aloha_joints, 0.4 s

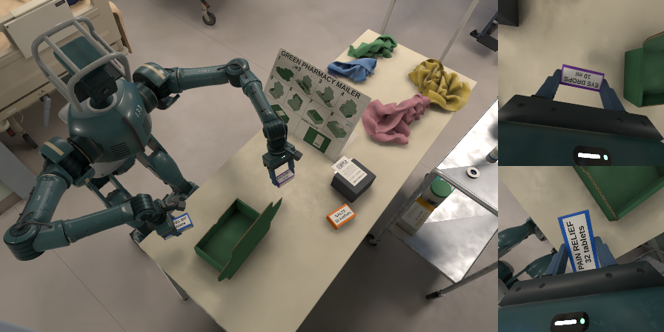R joints 120 48 -112 113 -71 67 -3, 435 -147 116, 13 25 -96, 89 -46 0, 49. L joints 104 38 -100 73 95 -72 17, 627 224 119, 33 -12 -94, -32 -95 1, 69. Torso joints 314. Base. Camera 909 -384 1248, -31 43 -85, 81 58 0
[1.815, 0.659, -1.740, 1.277, 1.665, -1.262, 0.293, 0.62, 2.096, 0.844, -1.956, 1.979, -1.233, 1.177, -0.049, 0.44, 0.314, 0.000, 0.000, 0.000]

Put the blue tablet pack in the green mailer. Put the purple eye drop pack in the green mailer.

[1.809, 0.664, -1.710, 1.347, 1.696, -1.300, 0.200, 0.60, 2.086, 0.720, -1.980, 1.848, -1.283, 1.149, 0.253, 0.42, 0.314, 0.000, 0.000, 0.000]
